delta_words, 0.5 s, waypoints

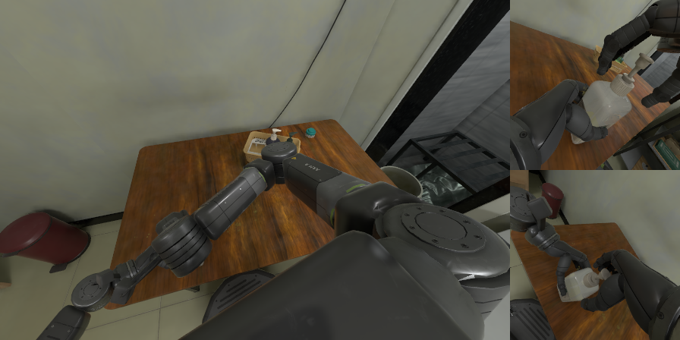R -197 486 140, 0 100 -1, -73 1 69, 71, tips 15 3 125, 21 90 125, 4 90 126, -12 90 122, -27 92 108. L -202 577 142, 91 42 4, 5 0 -100, 60, tips 14 -7 124, 21 -82 125, 4 -82 125, -12 -82 121, -26 -80 109. Base. Head -28 50. Camera 657, 1 78 63, 100 -1 0

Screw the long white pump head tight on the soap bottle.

R down 1 away 2 ccw 44 open 1t500500500i500500500m500500500r500500500l500500500 L right 1 tipaway 0 close 15t501469496i500516498m500509498r500505500l499501500 B500500500
